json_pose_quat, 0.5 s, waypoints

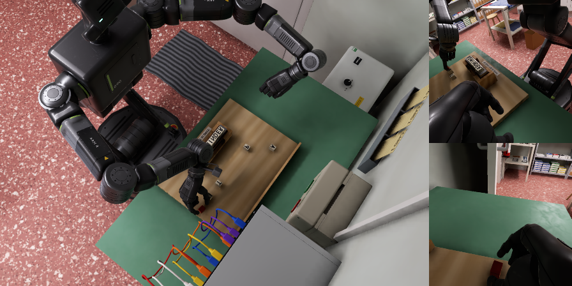R 544 -169 852, 52 -7 -85, -14 -99 0, 19, tips 15 23 124, 15 71 126, 6 43 74, -10 40 66, -22 39 60. L 476 331 942, -29 9 -95, 31 95 0, 19, tips 14 -23 124, 15 -71 126, 7 -43 74, -10 -40 66, -22 -39 59. Base. Camera 724 -405 2246, -19 31 -93, 80 60 3
{"right": {"position": [0.544, -0.169, 0.852], "rotation": [0.020, 0.960, -0.065, 0.271], "gripper": 0.019, "thumb": [0.015, 0.023, 0.124], "index": [0.015, 0.071, 0.126], "middle": [0.006, 0.043, 0.074], "ring": [-0.010, 0.040, 0.066], "little": [-0.022, 0.039, 0.060]}, "left": {"position": [0.476, 0.331, 0.942], "rotation": [0.155, -0.153, -0.976, -0.024], "gripper": 0.019, "thumb": [0.014, -0.023, 0.124], "index": [0.015, -0.071, 0.126], "middle": [0.007, -0.043, 0.074], "ring": [-0.010, -0.040, 0.066], "little": [-0.022, -0.039, 0.059]}, "base": [0.000, 0.000, 0.000]}

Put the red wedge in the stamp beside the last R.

{"right": {"position": [0.544, -0.170, 0.841], "rotation": [0.020, 0.960, -0.065, 0.272], "gripper": 0.010, "thumb": [0.015, 0.029, 0.124], "index": [0.016, 0.063, 0.125], "little": [-0.021, 0.039, 0.060]}, "left": {"thumb": [0.015, -0.023, 0.124], "ring": [-0.010, -0.040, 0.067]}}
